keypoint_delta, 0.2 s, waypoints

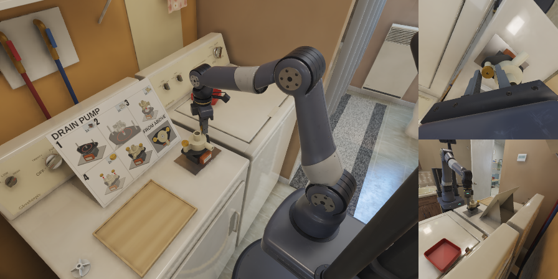R -25 637 745, 0 100 1, 29 1 -96, 34. Camera 757, 0 69 73, 100 0 0

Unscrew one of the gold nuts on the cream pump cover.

R500500500548500497451500503
